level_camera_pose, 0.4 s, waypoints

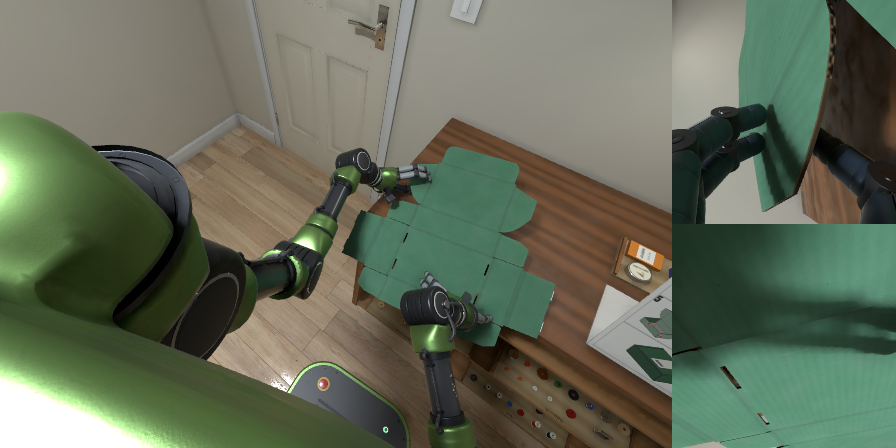R 309 751 259, 35 77 54, -81 -5 58, 126, tips 0 -89 136, 12 87 138, -12 88 138. L 262 683 595, 99 9 5, -10 99 9, 22, tips 0 19 146, 12 -20 147, -12 -20 147. Base. Head 33 57. Camera 1550, 0 84 54, 100 0 0
R577688315535577554419495558126t500500500i500500500m500500500 L565671399599509505490599509022t500500500i500500500m500500500 B500500500 E500500

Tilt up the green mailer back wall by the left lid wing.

R577688315534577555419495558126t500504502 L565671398599508508491599510005t500490500i500508500m500509500
